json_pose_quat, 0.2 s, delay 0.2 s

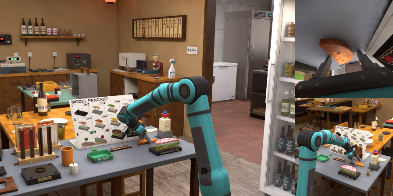R 744 34 17, 8 -62 -78, 99 13 0, 76. Base. Camera -963 861 645, 88 -43 -19, -44 -90 1
{"arm": {"position": [0.744, 0.034, 0.017], "rotation": [0.246, 0.623, 0.709, -0.219], "gripper": 0.076}, "base": [0.000, 0.000, 0.000]}

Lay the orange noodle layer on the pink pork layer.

{"arm": {"position": [0.744, 0.035, 0.017], "rotation": [0.248, 0.622, 0.711, -0.217], "gripper": 0.039}}
